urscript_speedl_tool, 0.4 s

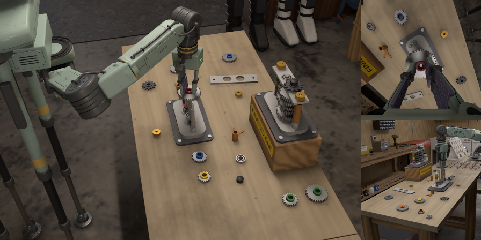R -9 881 1117, 0 100 0, -94 0 34, 22. Base. Camera 1054, -3 68 74, 100 4 0

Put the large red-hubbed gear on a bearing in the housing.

speedl(in_tool([0.000, 0.001, 0.141, 0.00, 0.00, 0.00]), a=5)
rq_move(229)
set_base([0.000, 0.000, 0.000])
